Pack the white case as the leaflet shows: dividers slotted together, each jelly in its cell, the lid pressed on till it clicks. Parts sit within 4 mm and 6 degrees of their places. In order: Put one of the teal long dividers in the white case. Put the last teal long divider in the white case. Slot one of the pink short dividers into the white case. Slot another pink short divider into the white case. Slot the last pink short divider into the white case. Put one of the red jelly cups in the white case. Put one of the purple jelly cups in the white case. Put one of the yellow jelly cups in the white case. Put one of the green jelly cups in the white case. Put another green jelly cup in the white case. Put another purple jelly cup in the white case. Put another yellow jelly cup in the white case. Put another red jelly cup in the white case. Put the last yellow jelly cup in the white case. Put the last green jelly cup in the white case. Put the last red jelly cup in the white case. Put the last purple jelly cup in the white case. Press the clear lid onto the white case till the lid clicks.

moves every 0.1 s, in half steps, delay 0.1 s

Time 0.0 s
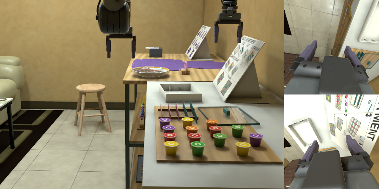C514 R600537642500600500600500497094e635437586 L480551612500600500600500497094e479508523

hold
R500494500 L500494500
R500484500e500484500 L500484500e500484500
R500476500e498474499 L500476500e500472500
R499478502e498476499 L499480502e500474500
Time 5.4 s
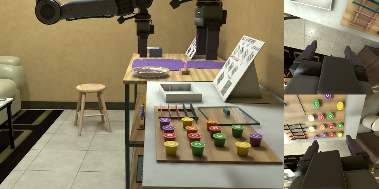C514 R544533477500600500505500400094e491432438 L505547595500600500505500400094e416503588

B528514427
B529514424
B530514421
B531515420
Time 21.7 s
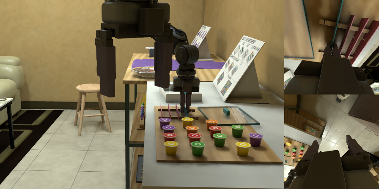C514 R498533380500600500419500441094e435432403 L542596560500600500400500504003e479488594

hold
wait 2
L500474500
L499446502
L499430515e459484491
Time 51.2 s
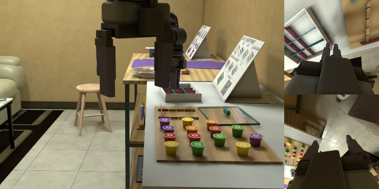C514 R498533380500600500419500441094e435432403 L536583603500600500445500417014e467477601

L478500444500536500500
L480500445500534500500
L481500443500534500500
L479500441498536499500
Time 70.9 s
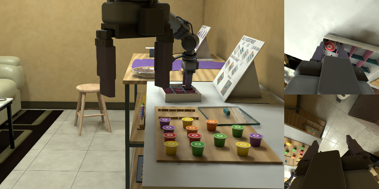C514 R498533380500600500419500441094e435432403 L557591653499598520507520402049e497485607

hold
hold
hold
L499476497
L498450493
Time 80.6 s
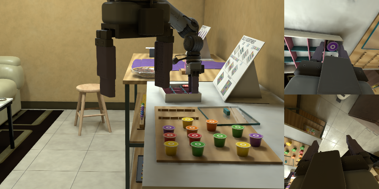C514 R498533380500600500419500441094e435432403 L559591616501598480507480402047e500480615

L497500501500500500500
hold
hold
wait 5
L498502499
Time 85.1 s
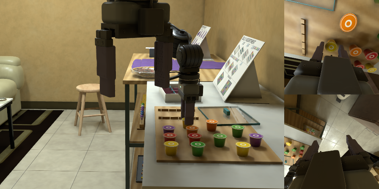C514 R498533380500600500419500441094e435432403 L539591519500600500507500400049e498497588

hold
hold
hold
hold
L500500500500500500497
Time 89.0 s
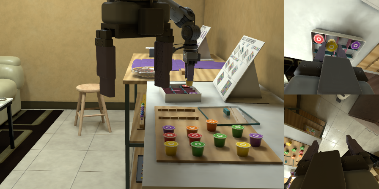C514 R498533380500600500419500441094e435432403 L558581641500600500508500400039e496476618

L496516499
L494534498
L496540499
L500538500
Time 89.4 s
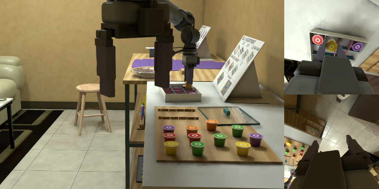C514 R497533380500600500419500441094e435432403 L557586641500600500507500400039e497477617

L500530500
L500520500
L500510500
hold
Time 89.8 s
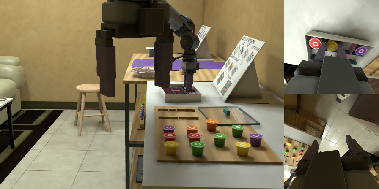C514 R498533380500600500419500441094e435432403 L557592641500600500507500400039e501479615

hold
L500500500500500500510
L500500500500500500503
hold
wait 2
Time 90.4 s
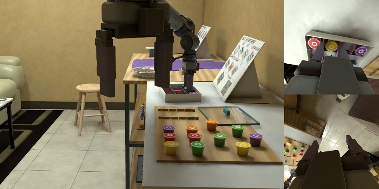C514 R498533380500600500419500441094e435432403 L557592641500600500507500400049e501479615

hold
hold
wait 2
L500474500
L502448494500500500506
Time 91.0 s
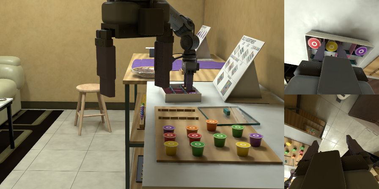C514 R498533380500600500419500441094e435432403 L557591641500600500507500400042e501479615

L504446468
L507458433
L510478406e471518474
L512496399e482528465
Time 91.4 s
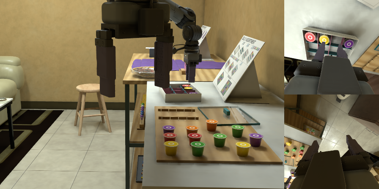C514 R497533380500600500419500441094e435432403 L558580631500600500507500400042e493477616

L514502393
L513500395
L511500396
L512502394
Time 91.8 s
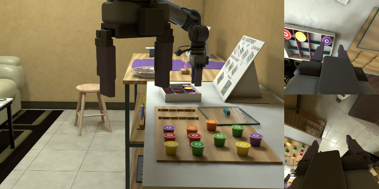C514 R498533380500600500419500441094e435432403 L561580608500600500508500400048e490483608

L513500395
L513500397
L512500399
L513500397
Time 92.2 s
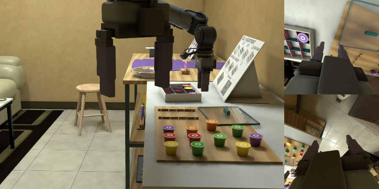C514 R497533380500600500419500441094e435432403 L564580584500600500507500400048e491489600

L513500395
L513500397
L513500397
L513500397
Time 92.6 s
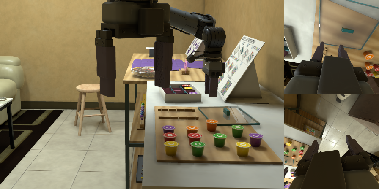C514 R498533380500600500419500441094e435432403 L567580561500600500508500400048e494495590

L513500397
L512500399
L512500399
L513500397
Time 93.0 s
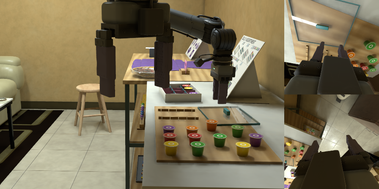C514 R497533380500600500419500441094e435432403 L570580538500600500508500400048e500500581

L513500397
L511500396
L513500397
L513500401
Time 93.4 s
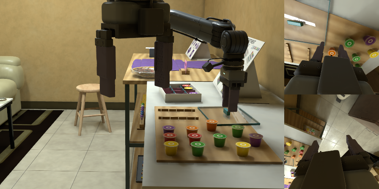C514 R497533380500600500419500441094e435432403 L573580515500600500507500400048e509502571

L508510425
L505520451
L503520478
L500512494
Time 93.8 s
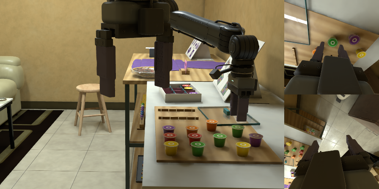C514 R498533380500600500419500441094e435432403 L575583500500600500507500400048e519503563

L499506502
hold
L500500500
hold
hold
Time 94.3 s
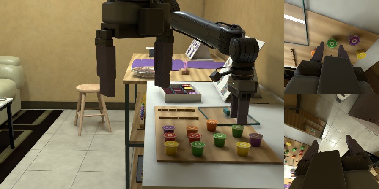C514 R498533380500600500419500441094e435432403 L575584500500600500507500400048e520503563

hold
L500516500
L501532498e524496504
L501532498
L503524499
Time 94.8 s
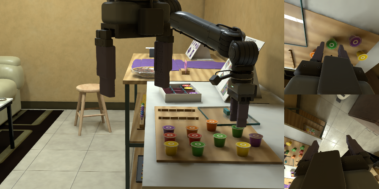C514 R497533380500600500419500441094e435432403 L575588500500600500507500400048e523503563

L501514498
hold
L500500500
L500500500500500500490
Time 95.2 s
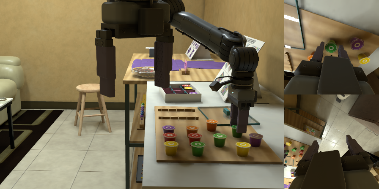C514 R498533380500600500419500441094e435432403 L576591499500600500507500400048e525502563

hold
L500500500
hold
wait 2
L499474502
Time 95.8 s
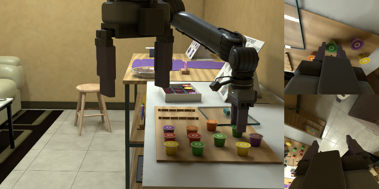C514 R498533380500600500419500441094e435432403 L576591499500600500507500400039e525502563

L499446504
L497436522
L494440551
L490464581
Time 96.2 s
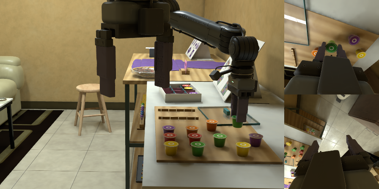C514 R498533380500600500419500441094e435432403 L575582501500600500507500400039e519503564

L487490599
L486500607
L487500605
L489500604e461488536
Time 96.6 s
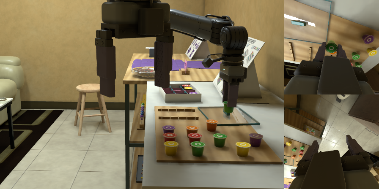C514 R497533380500600500419500441094e435432403 L572577522500600500507500400039e505502571

L487502603e467488536
L488500606
L487500603
L487502603
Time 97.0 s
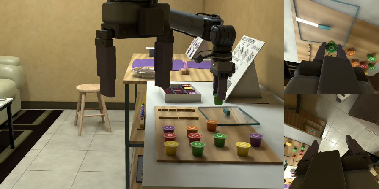C514 R498533380500600500419500441094e435432403 L570577545500600500507500400039e496500578

L488500606
L487500603e484482541
L487500603
L487500605
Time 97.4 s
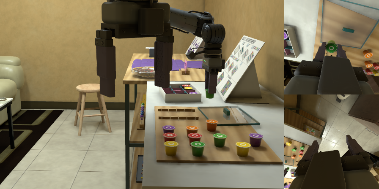C514 R497533380500600500419500441094e435432403 L566577568500600500507500400039e491496586

L487500603
L489500604
L489500604
L487500603
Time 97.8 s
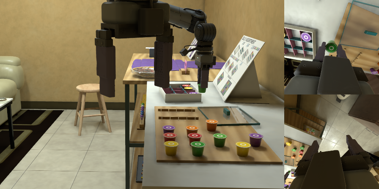C514 R497533380500600500419500441094e435432403 L563577592500600500507500400039e489491596

L487500603
L487500603
L488500599
L491506579
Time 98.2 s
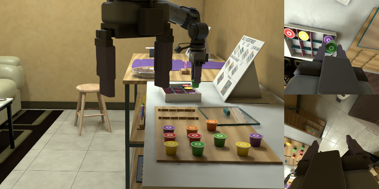C514 R497533380500600500419500441094e435432403 L560577615500600500507500400039e489485605

L493512554
L496514526
L497512510
L500510500
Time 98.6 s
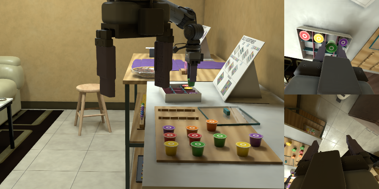C514 R498533380500600500419500441094e435432403 L558579628500600500507500400039e491482610

L501506498
hold
hold
L500518500
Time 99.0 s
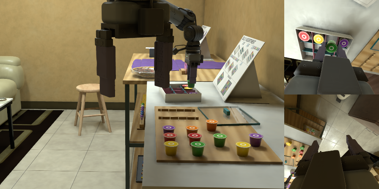C514 R497533380500600500419500441094e435432403 L558581628500600500507500400039e492482609

L500534500
L501540498
L501538498
L500530500
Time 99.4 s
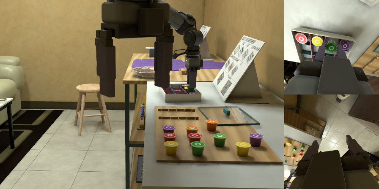C514 R497533380500600500419500441094e435432403 L558587628500600500507500400039e494484609

L497520501
L500510500
hold
hold
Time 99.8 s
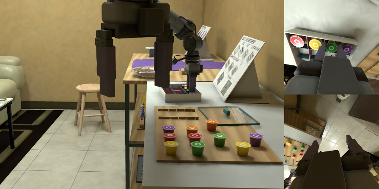C514 R497533380500600500419500441094e435432403 L558592628500600500507500400039e496485608

L501502498500500500503
hold
hold
hold
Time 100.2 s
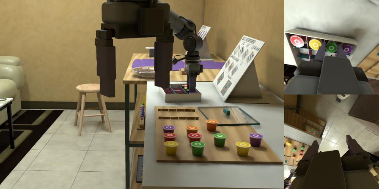C514 R498533380500600500419500441094e435432403 L558592628500600500507500400040e496485608

hold
hold
hold
L500474500
L500446494500500500506
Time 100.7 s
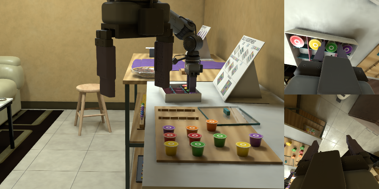C514 R498533380500600500419500441094e435432403 L558591628500600500507500400042e496485608

L499446464
L498460428e467510472
L497478400
L498494392
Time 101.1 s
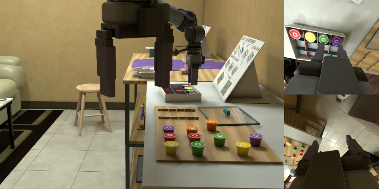C514 R498533380500600500419500441094e435432403 L558580617500600500507500400048e489484606

L498500392
L498500392
L498500390
L498500392
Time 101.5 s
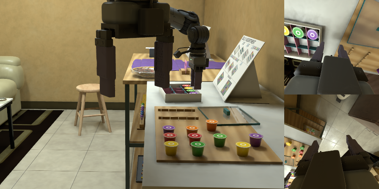C514 R497533380500600500419500441094e435432403 L558580593500600500507500400048e484489596

L498500392
L498500392
L500500392
L499500394
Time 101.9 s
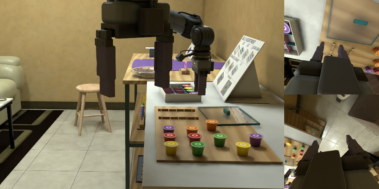C514 R497533380500600500419500441094e435432403 L558580569500600500507500400048e482492588

L498500392
L498502392
L498500392
L497500394
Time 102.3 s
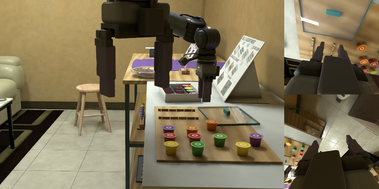C514 R497533380500600500419500441094e435432403 L558580544500600500507500400048e485495583

L497500394
L500500392
L500498392
L498498392
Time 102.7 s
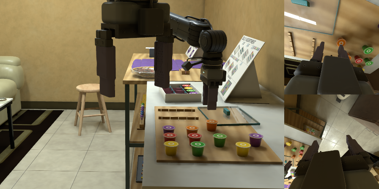C514 R497533380500600500419500441094e435432403 L558580523500600500507500400048e495499580

L498500392
L498500392
L497500394
L498500398
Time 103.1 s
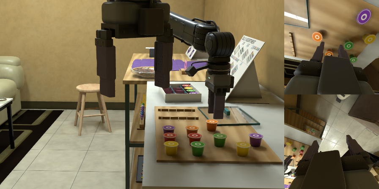C514 R498533380500600500419500441094e435432403 L557580496500600500507500400048e507503569

L499510420
L500520448
L499520477
L498512493
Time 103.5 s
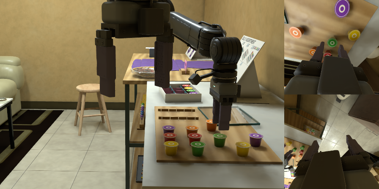C514 R498533380500600500419500441094e435432403 L557583481500600501507501400048e515504557

L500506500
hold
hold
hold
L499516502
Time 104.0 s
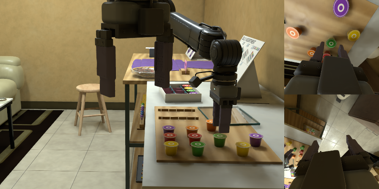C514 R498533380500600500419500441094e435432403 L557584480500600500507500400048e516504556

L501532503
L502534501
L501526498
L500514500e512500502
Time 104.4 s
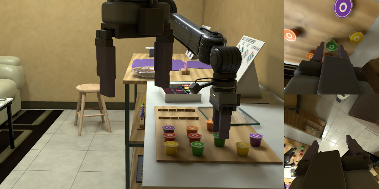C514 R497533380500600500419500441094e435432403 L557589481500600500507500400048e517503555

hold
hold
L498500499500500500490
hold
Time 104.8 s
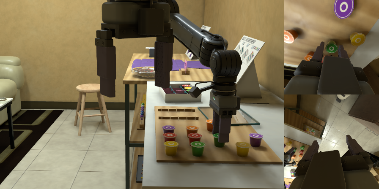C514 R498533380500600500419500441094e435432403 L557592481500600500507500400048e519503555

hold
hold
hold
hold
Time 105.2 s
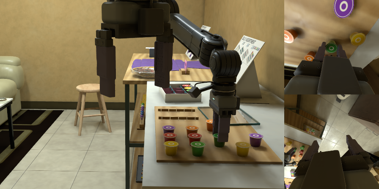C514 R498533380500600500419500441094e435432403 L557592481500600500507500400039e519503555

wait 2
L500470500
L501442504
L499436527
L495442555502500501500
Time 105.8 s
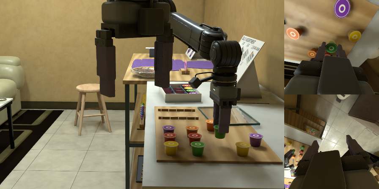C514 R498533380500600500419500441094e435432403 L557583482500600500507500400039e517504557

L493466584504500499500
L494490603504500499500
L493500611504500501500
L492502609504500501500
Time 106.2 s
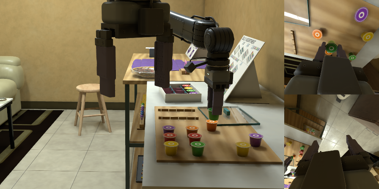C514 R498533380500600500419500441094e435432403 L556577501500600502507502400039e506503569

L492502607504500499500
L492500609504500499500
L494500609504500501500
L492500607504500501500
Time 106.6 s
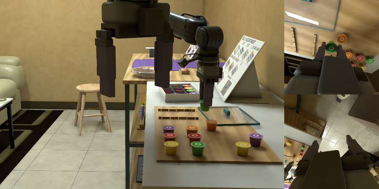C514 R498533380500600500419500441094e435432403 L554577523500600504507504400039e494498582

L492500607504500499500e457474534
L494500609504500499500e462474532
L494500609506500500500
L492502607
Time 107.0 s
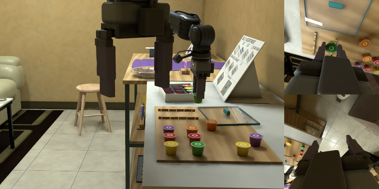C514 R498533380500600500419500441094e435432403 L552577550500600508507508401039e483493588

L492500607504500501500
L492500609504500501500
L494500609504500499500
L492500609506500500500
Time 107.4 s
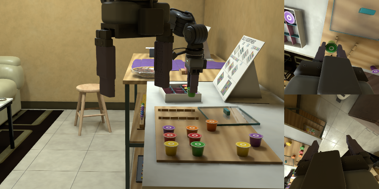C514 R497533380500600500419500441094e435432403 L550577574499599510507510401039e475488591

L492500609e496480530
L494498608504500501500
L494498609504500499500
L494500608504500499500
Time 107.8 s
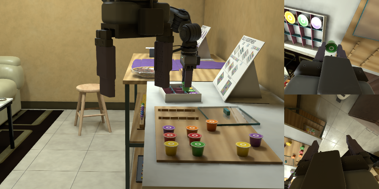C514 R498533380500600500419500441094e435432403 L548577599499599514507514401039e474484597

L492500609
L494500608504500501500
L492500607504500499500
L492498607504498499500
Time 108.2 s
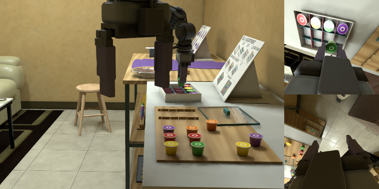C514 R497533380500600500419500441094e435432403 L546577623499599516507516402039e475479605

L492498609504500501500
L495500606504500501500
L496506583504500499500
L495512555
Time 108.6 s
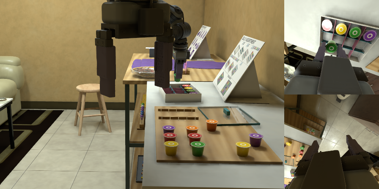C514 R498533380500600500419500441094e435432403 L544577647498598519507519402039e480474613

L497514528
L501512509
L501510498
L499506497
